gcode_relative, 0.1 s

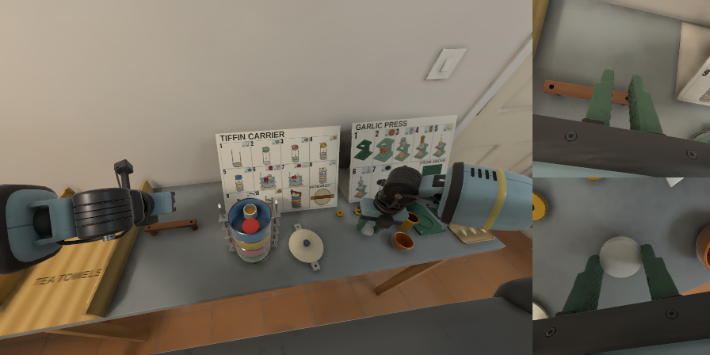R 429 -377 42, 0 0 -100, -31 -95 0, 41. L 517 228 172, 68 0 -74, -1 -100 -1, 17. Base. Head -7 45. Camera 179 -10 568, 70 -9 -71, -13 -99 0

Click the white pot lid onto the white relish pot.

T1 G91 G1 X-1.0 Y0.0 Z4.1 A0.0 B0.0 C0.0 S30.8
